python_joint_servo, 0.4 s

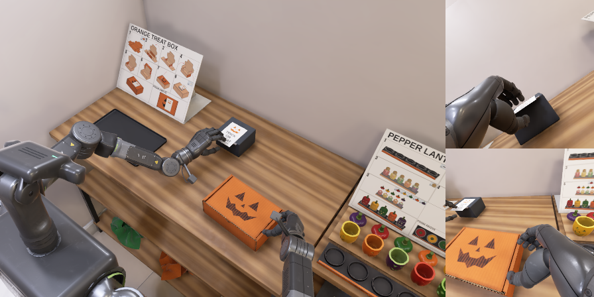R joints 105 71 -121 100 109 -19 36, 529 -283 903, 5 67 -74, 99 -12 -5, 59, tips 15 10 124, 21 84 125, 4 84 126, -13 84 122, -27 87 109. L joints 81 22 -116 70 -41 -52 139, 718 76 879, 82 -20 -53, -52 13 -85, 29, tips 15 -25 124, 21 -69 126, 4 -68 125, -12 -69 121, -28 -72 109. Torso joints 259. Base. Camera -78 -559 1958, 53 42 -74, 61 -79 -1
right.servo_j([1.838, 1.233, -2.111, 1.746, 1.894, -0.333, 0.635])
right.gripper.move(0.059)
right.move_thumb(0.015, 0.010, 0.124)
right.move_index(0.021, 0.084, 0.125)
right.move_middle(0.004, 0.084, 0.126)
right.move_ring(-0.013, 0.084, 0.122)
right.move_little(-0.027, 0.087, 0.109)
left.servo_j([1.420, 0.386, -2.025, 1.222, -0.717, -0.900, 2.435])
left.gripper.move(0.029)
left.move_thumb(0.015, -0.025, 0.124)
left.move_index(0.021, -0.069, 0.126)
left.move_middle(0.004, -0.068, 0.125)
left.move_ring(-0.012, -0.069, 0.121)
left.move_little(-0.028, -0.072, 0.109)
torso.move(0.259)
base.move(0.000, 0.000, 0.000)

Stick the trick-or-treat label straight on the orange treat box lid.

right.servo_j([1.840, 1.234, -2.112, 1.749, 1.892, -0.333, 0.639])
right.move_middle(0.004, 0.084, 0.125)
left.servo_j([1.418, 0.333, -2.037, 1.098, -0.736, -0.846, 2.502])
left.move_index(0.021, -0.069, 0.125)
